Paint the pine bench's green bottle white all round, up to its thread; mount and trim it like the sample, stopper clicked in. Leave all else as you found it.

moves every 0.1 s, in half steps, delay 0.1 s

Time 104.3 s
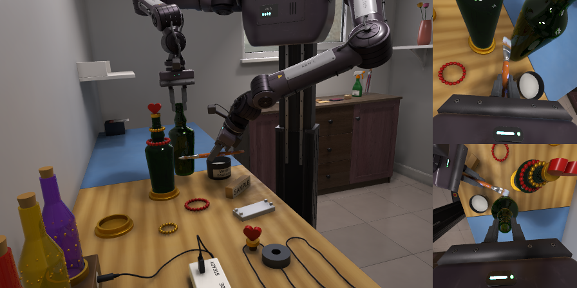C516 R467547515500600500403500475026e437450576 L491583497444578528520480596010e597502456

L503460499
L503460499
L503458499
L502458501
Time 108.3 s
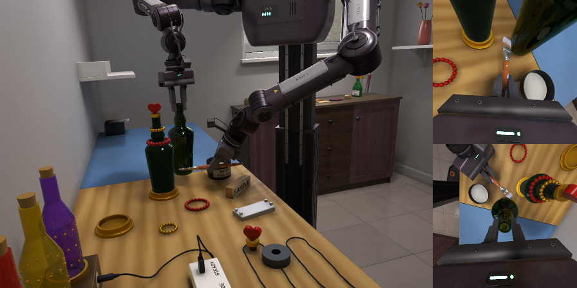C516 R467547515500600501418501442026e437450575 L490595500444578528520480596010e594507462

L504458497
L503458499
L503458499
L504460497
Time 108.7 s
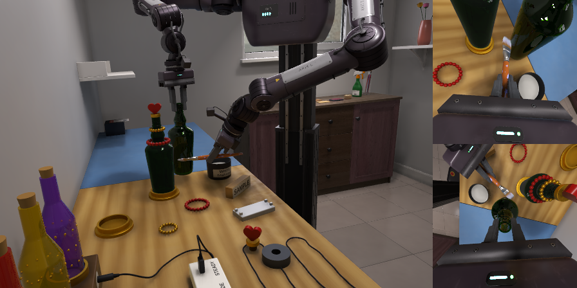C516 R467547515500600501418501442026e437450575 L490586499444578528520480596010e596504458

L503460499
L503460499
L503458499
L503458499
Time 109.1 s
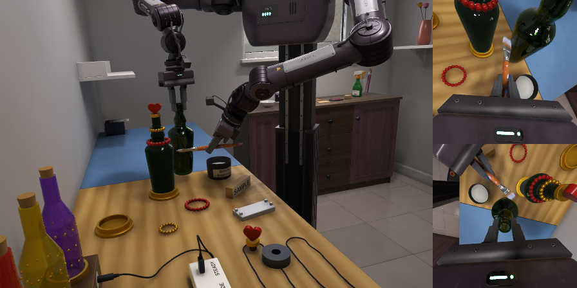C516 R467547515500600501418501442026e437450575 L490577498444578528519480596010e597501455

L503458499
L503458499
L503460499
L503464499
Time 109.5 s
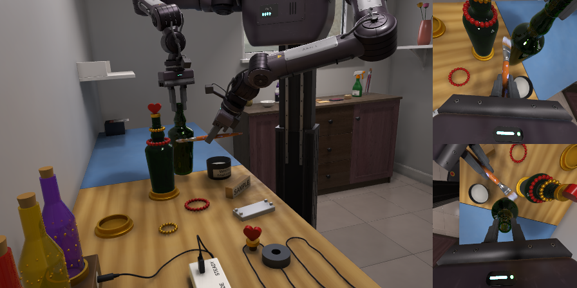C516 R467547515500600501418501442026e437450575 L490568497444578527519480596010e598498453

R504496500 L505476489
L509494480
L531524481500500500500
L555548495499500497500
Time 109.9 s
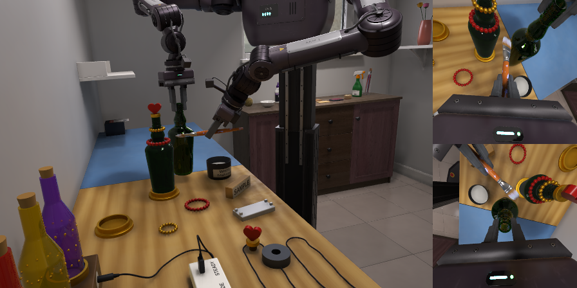C516 R467547514500600499418500442026e438450576 L491565494444578528520480596010e599496451

L573560510499500497500
R504494502502504501500 L576562521498502495500
R504494502500524500500 L566550534495508487500
R502496501499550502500 L553530547493516477500
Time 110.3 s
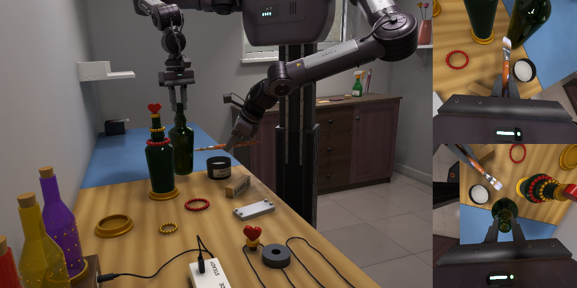C516 R467546514500600500414500449026e437450576 L508580498450582528522480596010e609499452

R501498503500576500500 L536512555493520472500
R501498503500594500500 L523500553494520471500
R502496501500600500500e501498494 L518500546492518470500
R503494499499602502500 L514504540491516472500
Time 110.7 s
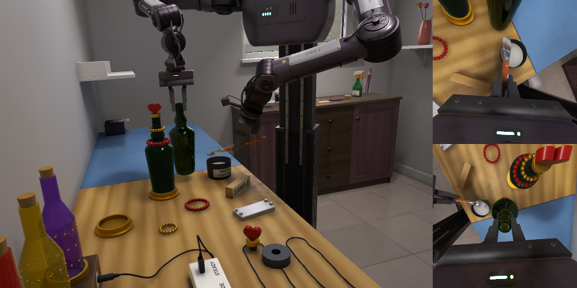C516 R467547515500600500400500503026e438451576 L513581508470591530530479593010e600499453

R504494500500600500500 L509518528490512471500
R505496503500600500500 L502530519489506472500
R504496502500602500500 L497528512490502480500
R504496502500602500500e501498494 L497520505493500488500
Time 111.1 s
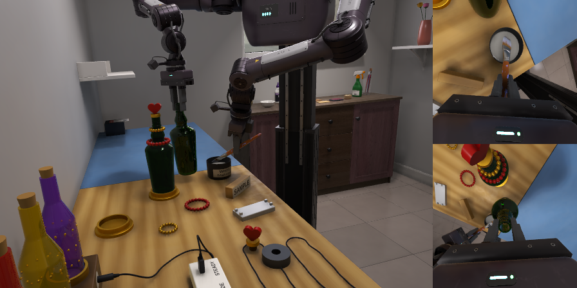C516 R467547514500600500430500572026e438452576 L513586514491597524533480592010e582499459

R504496502500602500500 L502508501498498499500
R504496500502602501500 L507496499502496510500
R506494501502602501500 L512490497507494519500
R504494500500598500500 L513486495510492525500
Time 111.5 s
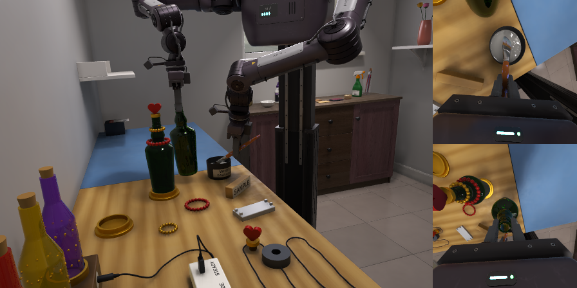C516 R467547515500600500500500600026e437452576 L513587514490597523531481593010e580499461

R504496502498584499500e503500504 L513484495513490528500
R503496504500564500500 L512484497511488528500
R502496501500536500500 L510486498508492521500
R502496501500512500500 L507490499504494515500
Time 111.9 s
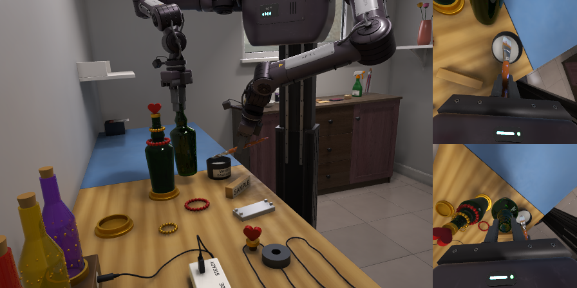C516 R467547515500600500554500584026e438452576 L516584513470591529528479594010e598500455

hold
L502498501501500503500
hold
hold
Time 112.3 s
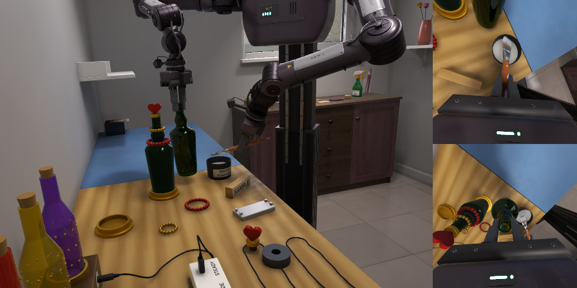C516 R467547515500600500556500583026e437452576 L516584512465589530527479594010e603500454

hold
hold
hold
hold
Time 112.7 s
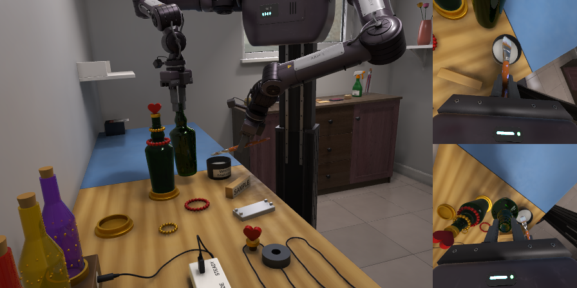C516 R467547515500600500556500583026e437452576 L516584512465589530527479594010e603500454

hold
R504496502500502500500
hold
hold
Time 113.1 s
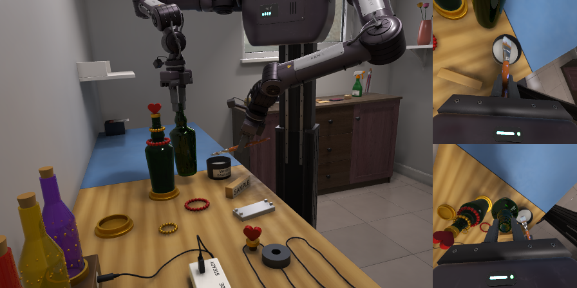C516 R467547515500600500557500582026e437452576 L516584512465589530527479594010e603500454

hold
hold
hold
hold
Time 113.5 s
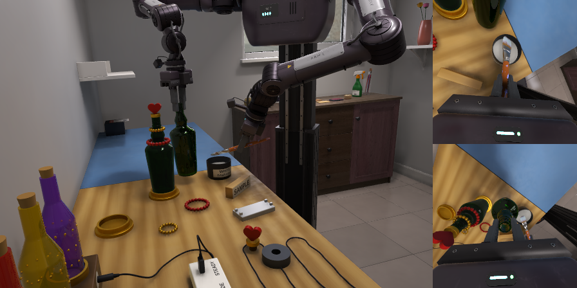C516 R467547515500600500557500583026e437452576 L516584512465589530527479594010e603500454

hold
hold
L497502488500496504500
L490506471502494510500
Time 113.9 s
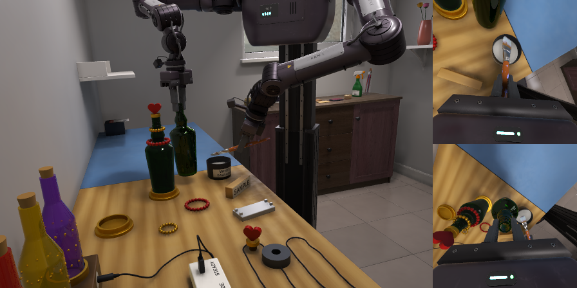C516 R467547515500600500556500583026e437452576 L516584512464588530527479594010e603500454

L479510450504490515500
L466514433504486520500
L446512428503486521500
L433512437502490519500
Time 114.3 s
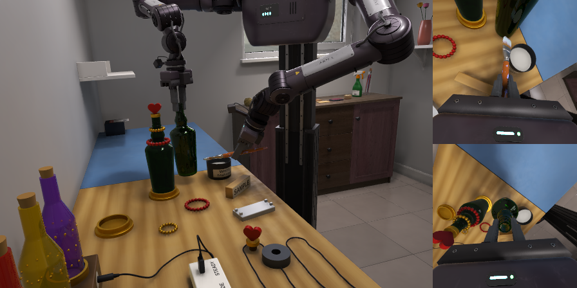C516 R467547515500600500556500583026e437452576 L509587500452583529522480595010e608500453

L435530460501496512500
L446548483
L471550506501500503500
L492540521
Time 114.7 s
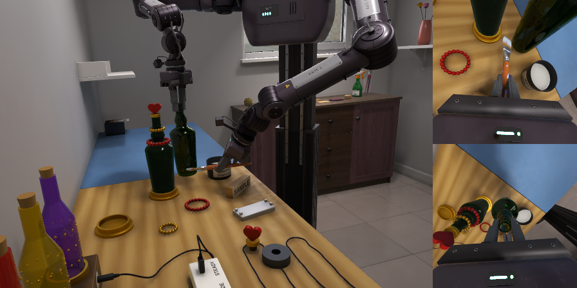C516 R467547515500600500557500583026e438452576 L495594492445579528520480596010e600503457

L503522526
L503502526
L499482515
L499466506
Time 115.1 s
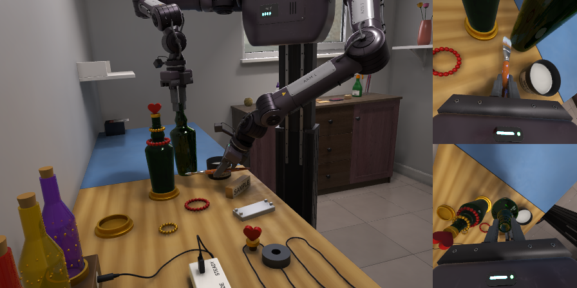C516 R467547515500600501557499582026e437452576 L495598497445579528520480596010e597506460

L500458500
L502458501
L501458503
L501458503
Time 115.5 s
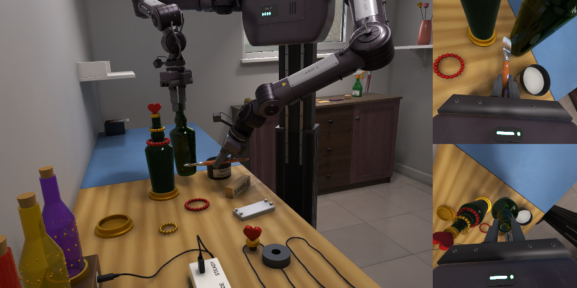C516 R467547515500600502556499583026e437452575 L495590497445579528520480596010e599504458

L502458501
R504496497 L502458501
L500460500
L500460500e503492493
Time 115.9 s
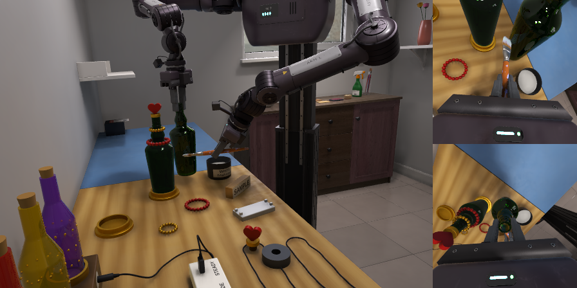C516 R467547515500600502556499583026e437452575 L494581497445579528519480596010e600501455

L500458500
L503458504
L501458503
L501460503
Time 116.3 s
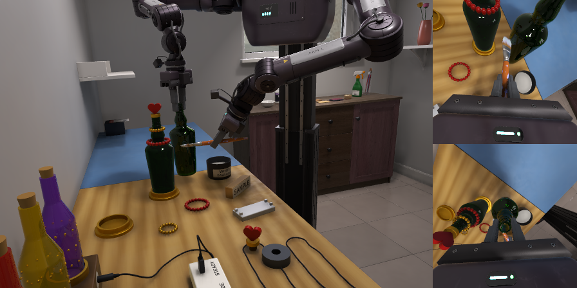C516 R467547515500600502557499582026e437452575 L494572496445579528519480596010e602499452

L501460503
R503496499496496498500 L501464503
R504496500496478498500 L500478504
R504496500498464499500 L502492505
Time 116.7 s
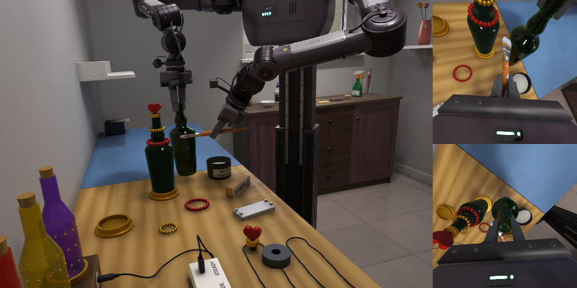C516 R467547515500600501554499584026e437452576 L494565496445579527519480596010e602496450

R505496498498474499500 L504512506
L505528504
R504496497496498500500 L504538506
L504540506
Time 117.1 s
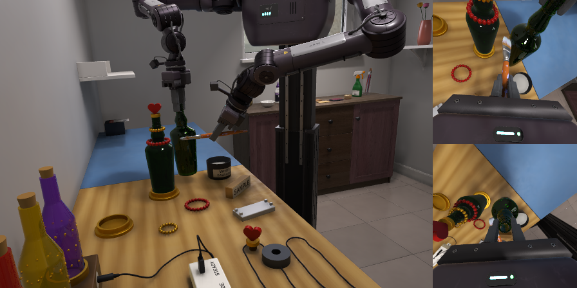C516 R467547515500600501540499591026e437452576 L494568496444578528519480596010e602497451

L506542510500502500500
L506542507
L506542507
L506540507
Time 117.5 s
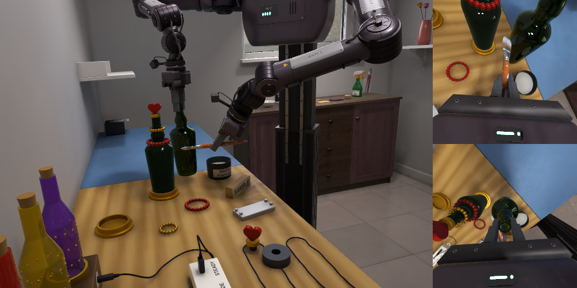C516 R467547515500600501540499592026e437452576 L494577497444578528519480596010e601500453

L506540507
L506542507
L506542505
L506540507
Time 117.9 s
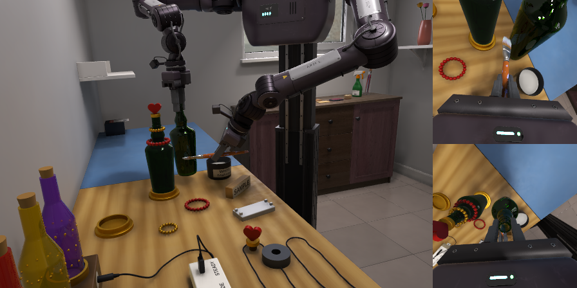C516 R467547515500600501540499592026e437452576 L494586497444578528519480596010e600503456

L506540507
L506540505
L506540505
R503494499498496499500 L506536507
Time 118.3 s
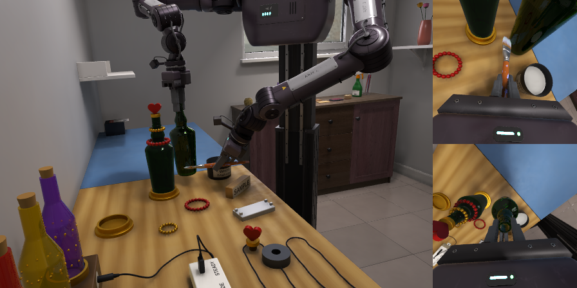C516 R467547515500600501540499592026e437452576 L495595498444578528520480596010e599505459

R503494499498480499500 L506522507
R504496500496466500500
R504496500496474500500 L503484504
R504496500496490498500 L502466501
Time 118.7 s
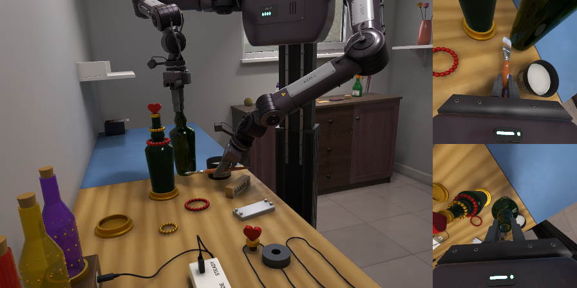C516 R467547515499600501524499597026e437452576 L495599499445579528520480596010e598507461

L498458499
L499458497
L501456498
L500458500
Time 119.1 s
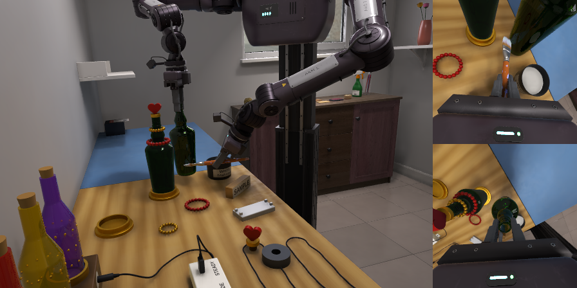C516 R467547515500600501522499597026e437452576 L495590498445579527519480596010e599505458

L500458500
L502458501
R505496498497500501500 L500458500
L500458500
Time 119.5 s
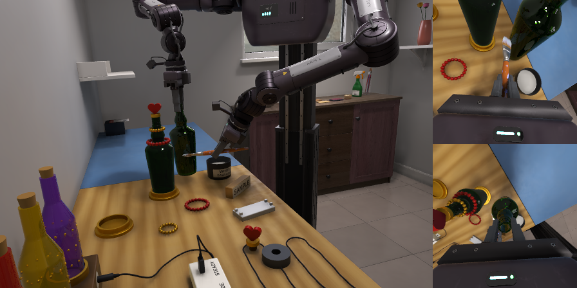C516 R467547515500600501522499597026e437452576 L494581497445579527519480596010e601502455

L502458501
L502458501
L500458500
L500460500
